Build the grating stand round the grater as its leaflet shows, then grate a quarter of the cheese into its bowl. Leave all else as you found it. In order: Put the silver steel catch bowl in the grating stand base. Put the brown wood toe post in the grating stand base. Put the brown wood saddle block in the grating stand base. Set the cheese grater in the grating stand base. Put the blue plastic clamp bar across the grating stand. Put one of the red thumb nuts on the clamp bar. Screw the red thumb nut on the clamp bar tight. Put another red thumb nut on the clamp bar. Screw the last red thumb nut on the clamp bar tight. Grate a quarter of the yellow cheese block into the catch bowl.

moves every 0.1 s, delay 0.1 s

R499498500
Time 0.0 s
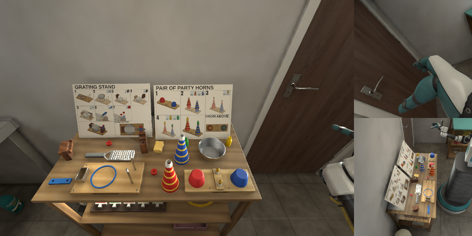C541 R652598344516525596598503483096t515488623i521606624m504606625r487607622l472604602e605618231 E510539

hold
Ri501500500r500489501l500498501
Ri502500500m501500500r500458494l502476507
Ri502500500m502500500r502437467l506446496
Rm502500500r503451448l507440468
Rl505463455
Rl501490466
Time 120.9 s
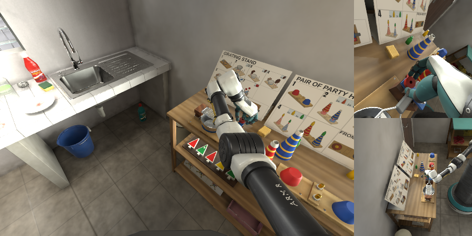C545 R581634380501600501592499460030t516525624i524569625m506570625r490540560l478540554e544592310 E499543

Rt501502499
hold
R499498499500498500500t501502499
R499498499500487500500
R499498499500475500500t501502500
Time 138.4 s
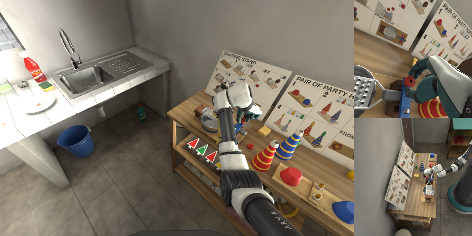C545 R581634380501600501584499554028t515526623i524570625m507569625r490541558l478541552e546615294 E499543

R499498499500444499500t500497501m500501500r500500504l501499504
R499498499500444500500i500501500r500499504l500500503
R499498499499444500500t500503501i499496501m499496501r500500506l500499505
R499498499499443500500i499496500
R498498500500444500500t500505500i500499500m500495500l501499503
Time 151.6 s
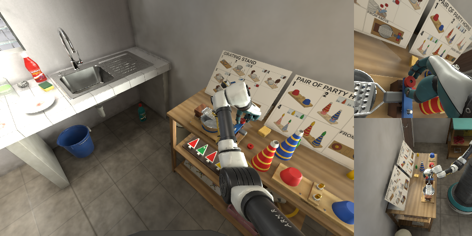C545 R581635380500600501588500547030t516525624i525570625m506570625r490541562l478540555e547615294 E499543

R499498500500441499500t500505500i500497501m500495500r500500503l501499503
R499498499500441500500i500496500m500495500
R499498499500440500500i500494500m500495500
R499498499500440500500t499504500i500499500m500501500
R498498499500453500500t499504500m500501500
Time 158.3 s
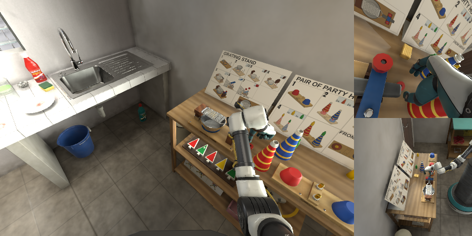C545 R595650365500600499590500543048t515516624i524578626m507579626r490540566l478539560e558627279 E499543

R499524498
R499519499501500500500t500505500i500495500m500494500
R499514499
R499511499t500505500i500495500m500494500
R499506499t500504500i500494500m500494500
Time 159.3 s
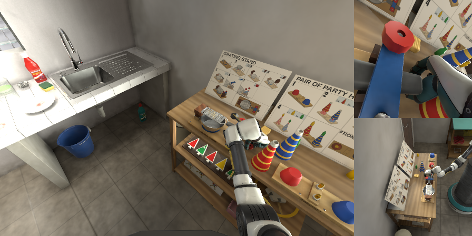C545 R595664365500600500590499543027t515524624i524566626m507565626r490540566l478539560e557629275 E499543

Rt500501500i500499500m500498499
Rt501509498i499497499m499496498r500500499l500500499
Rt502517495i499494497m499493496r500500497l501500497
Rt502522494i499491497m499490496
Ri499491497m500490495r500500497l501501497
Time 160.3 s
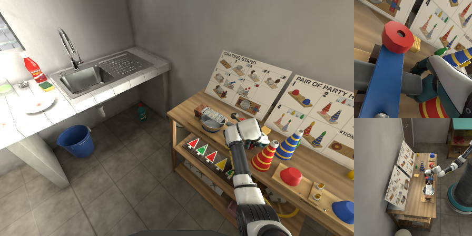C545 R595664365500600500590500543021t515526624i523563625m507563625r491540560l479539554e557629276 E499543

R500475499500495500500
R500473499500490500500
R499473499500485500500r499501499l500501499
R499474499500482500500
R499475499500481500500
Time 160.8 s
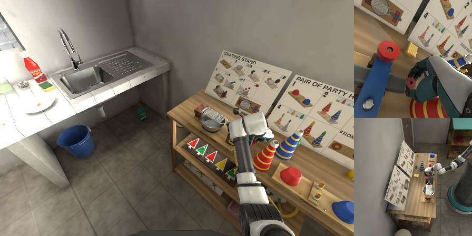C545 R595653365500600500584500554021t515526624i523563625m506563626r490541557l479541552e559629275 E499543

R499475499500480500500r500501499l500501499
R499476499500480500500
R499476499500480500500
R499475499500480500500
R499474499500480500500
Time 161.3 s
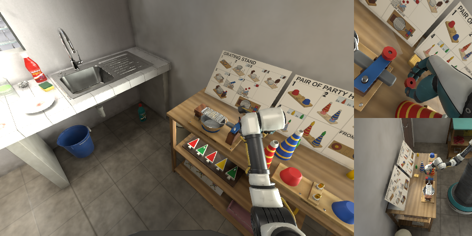C545 R595642365500600500561500579021t515526624i523563625m506563626r490542556l478542551e567628274 E499543

R499475500500481500500
R498476500500481500500
R496475500500480501500
R493476500500480501500
R491477501500480500500t500520494r500501500
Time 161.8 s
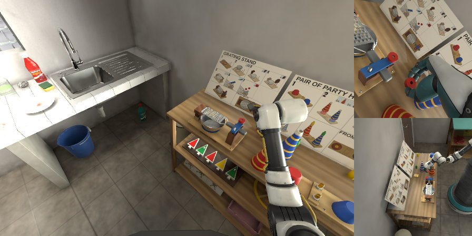C545 R594630365500600500531500595021t515526624i523563625m506563626r490542556l478542551e577624274 E499543

R488479501500480500500
R485481502500481500500
R482485503500481501500
R479489504501481501500
R477493504500480500500
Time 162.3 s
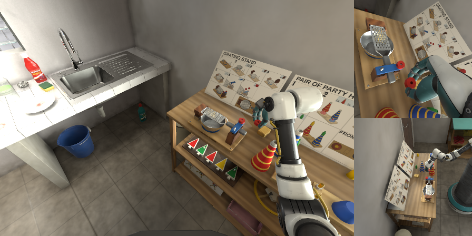C545 R588621366500600500498500600021t514526624i523562625m506563626r490543556l478542551e582619278 E499543

R476495504500480500500
R477498504500480500500
R477500504500480501500
R477503503500480501500
R478505503500480500500
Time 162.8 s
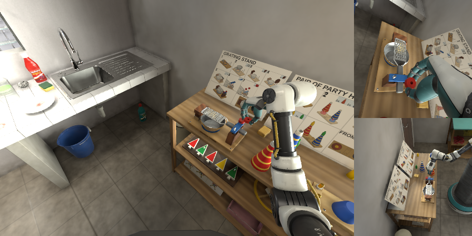C545 R577620368500600500464500593021t514526624i523562625m506563626r490543556l478542551e578617283 E499543

R482512502500484500500
R486520502500489500500
R492520500501495500500
R496511499
hold
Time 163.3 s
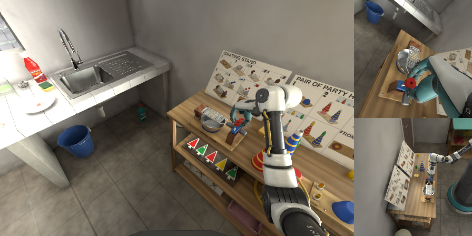C545 R569628370500600500442500582021t514526624i523562625m506563626r490543556l478542551e574618284 E499543

R499497499500500500500
hold
hold
R498500500
R498502500
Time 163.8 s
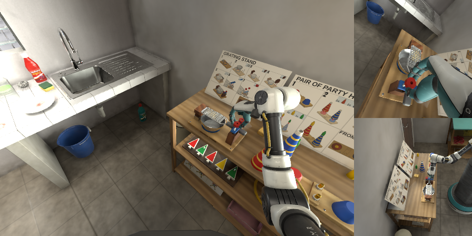C545 R569628370500600500442500582021t514526624i523562625m506563626r490543556l478542551e574619284 E499543

R498504500
R499504499
R499504499
R499503499
R499503499
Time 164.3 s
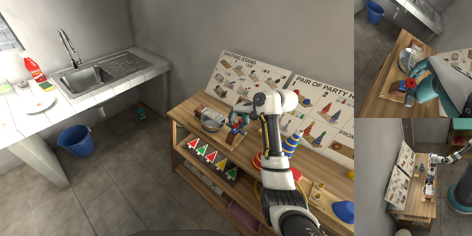C545 R569631370500600500442500582021t514526624i523562625m506563626r490543556l478542551e573620283 E499543

R499503499
R499504499
R499503499
R499502499
hold
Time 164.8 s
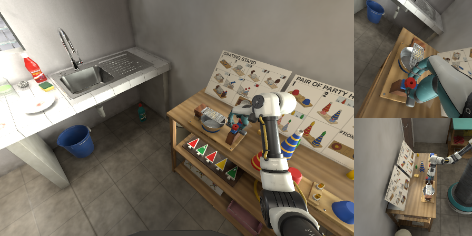C545 R569633370500600500442500582021t514526624i523562625m506563626r490543556l478542551e573620282 E499543

hold
R499499500500521500500
R499499500500542500500
R499499499500555500500
R499499499500556499500
R499499499500557499500
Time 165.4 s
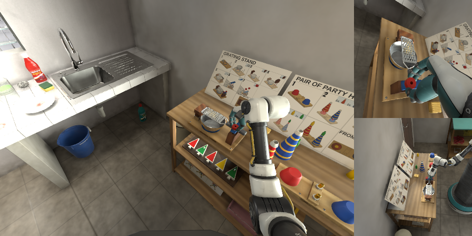C545 R569633371499600500483500599021t514526624i523562625m506563626r490543556l478542551e563625280 E499543

R498499499500557499500
R498499499500557500500
R498499499500556500500t504521494i499492498
R498499499499556500500
R498499499499556499500t503515496i499494498m500491496
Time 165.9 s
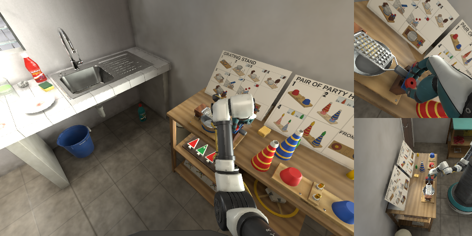C545 R569634370499600501571500570021t513526624i523562625m506563626r490543556l478542551e541624284 E499543

R497499499500556499500t500505499i499498499m500497499
R497499499500550499500t499499500i500501500m500501500
R497499499500513500500t500496500i500503500m500503500
R498499499499472500500t500494500i500504500m500504500
R498499498500448500500t502495500i500506500m500506499r500499502l501498502
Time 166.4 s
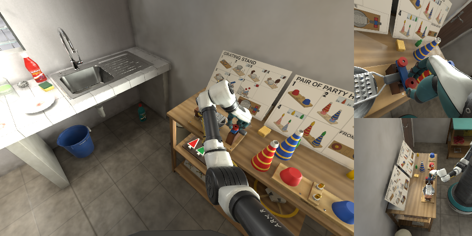C545 R569634370500600500600500502025t512525624i524564625m506567626r490543556l478542551e536613295 E499543

R499496498500443500500t502499500r500498506l500499503
R500497498500441500500t502501500m500502499r500499504l501498506
R500498499500441500500l500499503
R500498500501441500500m500499500r500500502l501498503
R499498500501441500500l500499503
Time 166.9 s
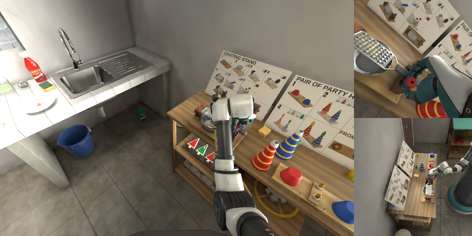C545 R569634370500600499556500583034t514522624i524570625m506572625r490541561l479540556e543625283 E499543

R499497499500441500500r500500502
R499498498499442500500t501504500i500495500m500495500r500499504l500500502
R500497499500442501500
R500498499500442501500t501504500i500495500m500495500
R500497499499441501500t500499500i500495500m500495500
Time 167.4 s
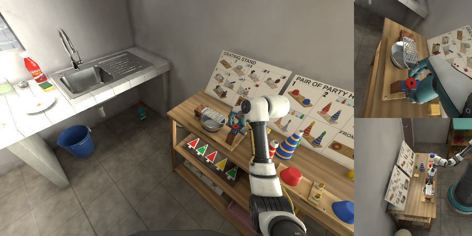C545 R569634370501600500460501592028t515524624i524567626m506568625r490540566l478539559e568623281 E499543

R499497499499449501500i500495500m500495500
R499497499500486502500t500501500i500499500m500499500
R500498499500528501500t500511498i499497499m500499499r500500499l500501499
R500498498500552500500t501519496i499495498m500495497r500500497l501500497
R499498498500558500500t502521494i499491497m499491496l501501497
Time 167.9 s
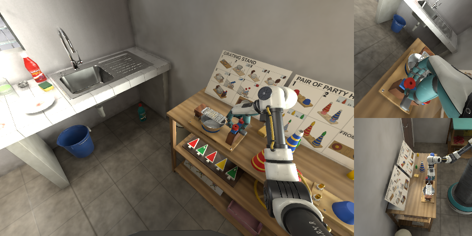C545 R569633370500600500425500566024t515525624i524564626m506564625r490540566l478539559e575617285 E499543

R498498500500559500500t503518495r500500497
R498498500500559500500t503519495i498489497m499488496r500500497l501501498
R498497500500559500500m500489496r500500497l500500498
R498498499500559499500r500500497l500500498
R498498499500559499500t504520494r500500497l500500498
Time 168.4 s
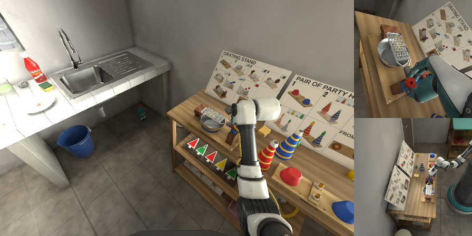C545 R569633370499600500515500599021t514527624i524563626m505563625r490540561l479540555e554627280 E499543

R498498499499559499500
R498498500499559499500r500501498l500501498
R497498500499559499500t503515496i499492498m500492497
R497498500499559499500t501505499i500497499m500497499r500500501l500500501
R497498500499555500500t500499500i500501500m500501500
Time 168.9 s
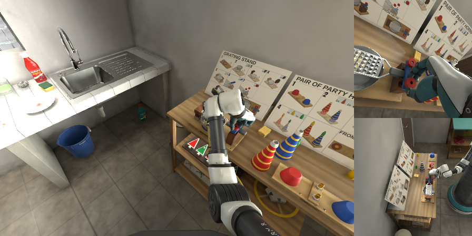C545 R570634370500600501592500540021t514527624i524563626m506564625r491541558l479541552e537620288 E499543

R497497500500537500500t500497500i500503500m500503500
R498497499t501495500i499505500m500504500
R498498498499503500500t501494500i499508499m500504499r500500502l500499502
Rt501498500m500504499l501498503
Ri500503500m500502500r500500502
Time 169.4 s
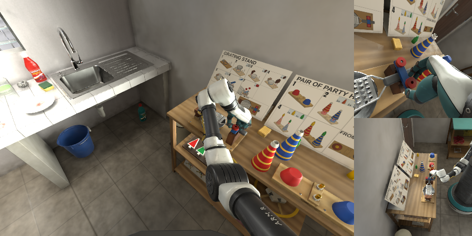C545 R569633370500600501599500489032t514522624i524569626m506570626r491540560l479540554e536611297 E499543

Ri500499500r500500502l501499502
R499498499500488500500m500499500l500500502
R499498499500467500500r499500502
R499499498500450500500t500501500r499500502
R499498498500442500500r500500502l500500501
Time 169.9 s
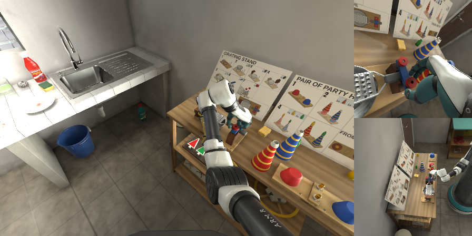C545 R569633370500600500600500507034t515522624i523571625m506571625r490540563l479538558e536614294 E499543

R500498499501441499500r500500502
R500498499501442499500l500501501
R500499499500442500500
R499498499500442500500
R499498500500442500500
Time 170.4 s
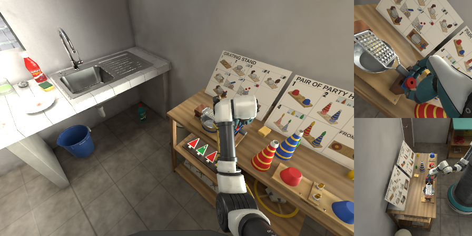C545 R569633370500600500548500588033t515523624i523571625m506571625r490540566l479539559e545626282 E499543

R499498499500442500500
R500498499500441501500t500504500i500496500m500495500
R500498499500442501500
R500498499499442501500t500499500i500496500m500495500
R499498499499442501500t500499500i500496500m500495500
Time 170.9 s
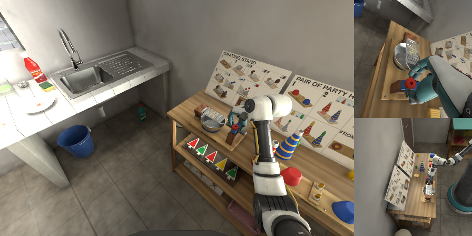C545 R569634370501600500452500588028t515524624i523568625m506567625r490540566l479539559e570622282 E499543

R499497499500465501500i500496500m500495500
R500498499500508501500i500496500m500495500
R500498498500543500500i500495500m500495500
R499498497500557500500t500505499i500499499m500498499
R499498498500558500500t501513497i499495498m500495497r500501498l500500498
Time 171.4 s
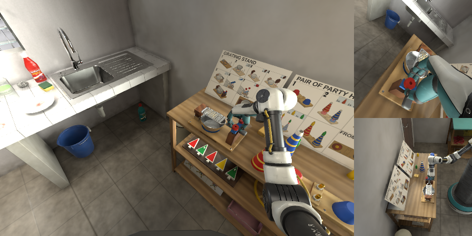C545 R569633370501600500433500574025t515523624i524563626m506562626r490540566l479539559e574619284 E499543

R500499499500558500500t502519495i499492497m500491495r500500497
R500499500500559500500t502519495m499488495r500500497l501500497
R499499500500559499500t502519495i498491497m499488495r500500497
R499499499500559499500r500500497l501501498
R499499499499559499500r500500497l501501498
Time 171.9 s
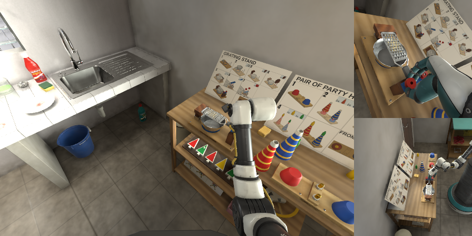C545 R569633370499600500525500597022t515526624i524562625m506563626r490540562l479539556e552627280 E499543

R499499499499559499500r500500497l500500498
R498498499499558499500l500500498
R498498499499559499500t501510498i500496499m500494498r500500499l500500499
R498499499499559500500t501500500i501500500m500499500r500500501l500500501
R498498498499535499500t500498500i500502500m500502500
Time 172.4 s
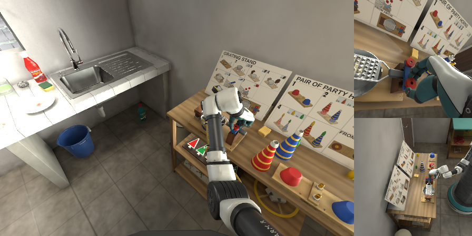C545 R570634370500600501595500531022t514526624i523562625m506563626r490540559l479540553e536618290 E499543

R497498498499492499500t501496500i499504500m500503500
R497499498499458500500t500496500i499504500m500503499
R498498498500443500500t500499500
R500498499500442500500i500501500
R500498500500442500500
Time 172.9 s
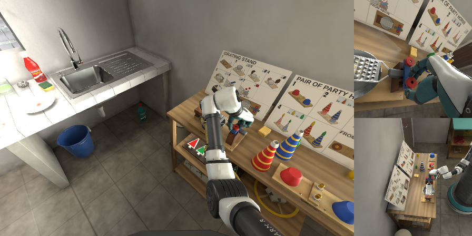C545 R569634370500600500589500545031t515522624i523568625m506568626r490540560l478540554e537620288 E499543

R500498500500441500500i500501500m500501500r500500501l501500501
R499498499501442500500i500502500m500503500r500500502l500500502
R499498499501441500500r500501503l500499504
R499498499500441500500i501502500r500501503
R500498499499442500500t500504500i501496500m501495500r500500504l500499503
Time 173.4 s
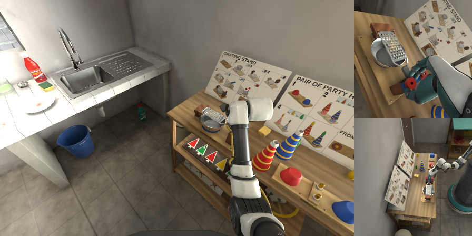C545 R569634370501600500510500600032t515523624i523569625m506571625r490540562l478540557e555627280 E499543

R500498499499442501500i500496500
R500498499499442501500t500504500i500496500m500495500
R500497499500442501500t500499500i500496500m500495500
R499497499500465501500t500498500i500496500m500495500
R499498500500509501500i500496500m500494500
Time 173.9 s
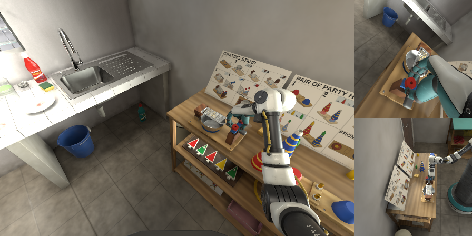C545 R569634370502600500421501562025t516524624i524565625m506565626r490540566l478539560e574616287 E499543

R499499498499543501500i500501500m500494500
R499498497500557501500t500509498i499498499m500498498r500500499l501501499
R500498498500559500500t502517496i499494498m499494496r500500497l501501498
R500499499500559500500t502520495i499491497m499489494l501500497
R500498500500558499500m499487494r500500497l501500497
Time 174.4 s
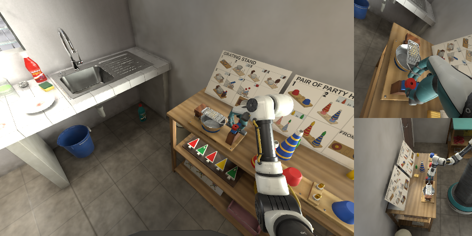C545 R569634370500600500466500594022t515526624i523562625m507564626r490540565l479539559e567624280 E499543

R499498499500558499500i499491497m499486494r500500497
R499498499499559499500l500500498
R499498499499559499500i498492498r500500497l500500498
R499498499499559499500
R498498498499559499500m500487495r500500497l500501498
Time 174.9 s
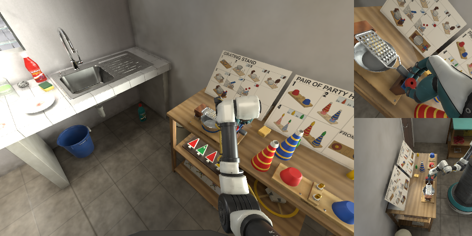C545 R569634370499600500561500579020t515527624i524561625m506563626r491540560l479539555e543625283 E499543

R498498498499559499500t500509498i500496499m500493498r500500499l500500499
R498499499499559499500t500499500i501500500m500499500r500500501l500500501
R497498498499547499500t500498500i500502500m499502500
R497498498499526499500t501496500i500504500m500503499
R498498498499509500500t501496500m500503499
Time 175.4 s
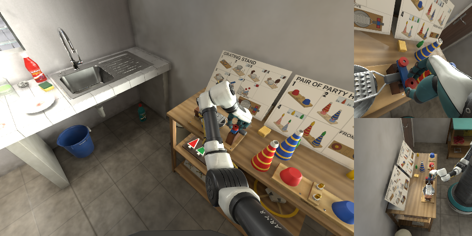C545 R569634370500600501600500496024t515526624i524563625m506566627r491540560l479540554e536612296 E499543

Rt500499500i500502499
hold
R499498499500496500500
R499499500500478500500
R499499500500457500500
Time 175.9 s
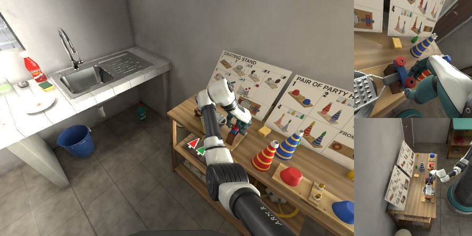C545 R569634370500600500600500490029t515523624i524567624m506569626r491540560l479540554e536611297 E499543

R499499498500444500500i500502501m500503500r500500502l500500502
R499497498501442500500i500503501l501499502
R499498498500442500500t500499501i499503501m500502500l501499503
R500498499500442499500r499500502l500500502
R500499500500442499500l500500503
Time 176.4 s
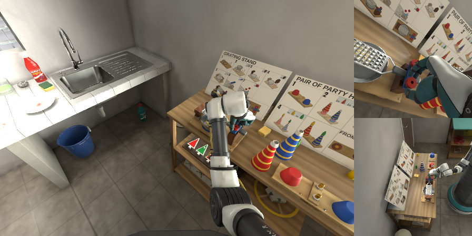C545 R569634370499600500572501569032t515523624i524569625m506571626r491540562l479539557e540624284 E499543

R499498500501442500500i500501500r500500502l500500502
R499498499500441501500r500500502
R499498498500442501500t500506500i500495500m500494500r500500502
R500498499500441501500
R500498499500442501500t500503500i500494500m500494500
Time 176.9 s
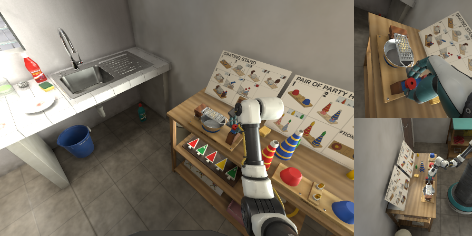C545 R569634370501600500480500598031t515524625i524570626m506570626r490540565l479539559e563625280 E499543

R500498499499442501500t499501499i500494500m500494499
R499497500499449501500i500494500m500494499
R499497500500486501500t499507498i500498499m500498499
R500498499500528501500t500517496i499496498m500497498r500501498l500501498
R500498497500553500500t500525493i499494497m500495497r500500497l501500497
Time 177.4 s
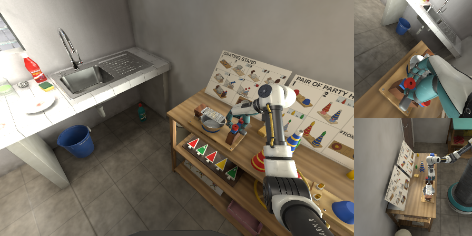C545 R569634370501600500416500555024t516523625i524562626m506562625r490540566l479539559e575614288 E499543

R499498498500558500500t502524493i498492497m500492496r500500497l501500497
R498498500500559500500t503521494i498490497m500490496r500500497l501501497
R498498500500559500500t504520494m499489496r500500497l501500498
R498498500500559500500t505520494r500500497l500500498
R499498500500560500500t505521494r500500497l500500498
